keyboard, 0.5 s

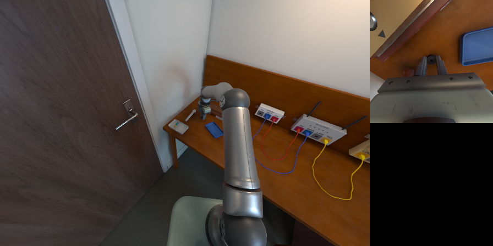R 137 682 671, 0 100 0, 34 0 -94, 23. Camera 1459, 0 75 67, 100 0 0

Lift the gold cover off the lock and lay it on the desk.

> r3 z17
